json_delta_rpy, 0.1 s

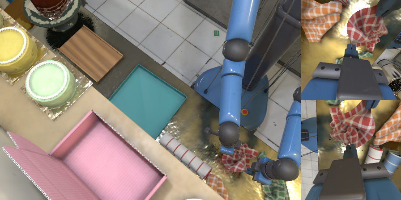R 554 171 943, -5 25 -97, 91 41 6, 2. L 568 295 946, 13 -18 -98, -94 -32 -7, 2. Base. Camera 863 78 2078, -20 -26 -94, -69 73 -5

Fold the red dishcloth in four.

{"right": {"position": {"x": -0.2, "y": -5.3, "z": 6.5}, "rotation": {"roll": -0.9, "pitch": -1.4, "yaw": 2.9}}, "left": {"position": {"x": -1.3, "y": -2.8, "z": 8.5}, "rotation": {"roll": 0.8, "pitch": -0.9, "yaw": -1.0}}}
